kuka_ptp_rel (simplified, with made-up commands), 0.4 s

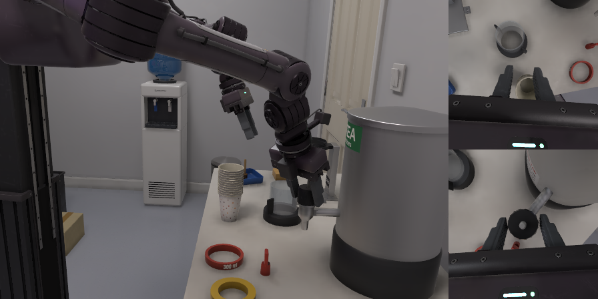R joints 69 29 -90 74 -50 -11 -101, 598 -62 174, 27 32 -91, 76 -66 0, 50. L joints 57 55 -71 121 -73 -39 -46, 458 168 249, 41 -7 -91, -16 -99 0, 30. Torso joints 901. Base. Camera 529 -835 475, -14 96 -26, 99 15 3

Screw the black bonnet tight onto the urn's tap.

R: PTP_REL {A1 7.79, A2 -7.76, A3 -11.88, A4 -15.95, A5 -2.83, A6 26.66, A7 -32.09}
R: GRIP(9.7)
L: PTP_REL {A1 0.07, A2 -0.06, A3 0.01, A4 0.21, A5 -0.27, A6 -0.08, A7 0.34}
